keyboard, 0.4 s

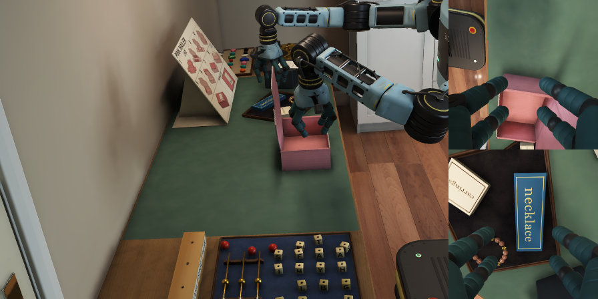R 81 742 1901, 0 100 0, -72 0 69, 60, tips 18 -38 131, 19 38 131, -19 38 131, -19 -37 131. L 152 664 1340, 2 98 21, -100 3 -6, 32, tips 18 24 131, 19 -24 131, -19 -24 131, -19 24 131. Base. Camera 1640, -5 46 88, 99 11 0

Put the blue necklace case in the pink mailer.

R> a4 f21 w6 x1
